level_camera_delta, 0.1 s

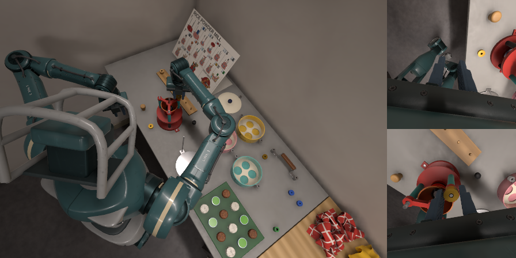R 4 833 571, 1 100 1, 100 -1 -2, 29. L -265 838 467, 0 100 0, 95 0 31, 25. Base. Camera 1020, 8 90 43, 100 -9 0

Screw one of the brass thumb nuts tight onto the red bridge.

R500500500500513500488 L500500500500500500500 B500500500
